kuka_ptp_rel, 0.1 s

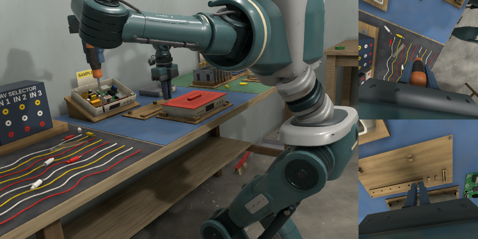R joints 91 14 -101 81 -87 79 -114, 489 -23 39, -1 0 -100, 1 -100 0, 8. L joints 119 70 -94 103 -74 110 -46, 396 366 255, -1 -1 -100, -99 -14 1, 29. Torso joints 291. Base. Camera -394 969 376, 61 -73 -31, -78 -62 -8

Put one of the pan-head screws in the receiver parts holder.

R: PTP_REL {A1 -0.22, A2 -0.13, A3 -0.26, A4 -0.05, A5 -0.27, A6 -0.13, A7 0.14}
R: GRIP(5.8)
L: GRIP(0.0)
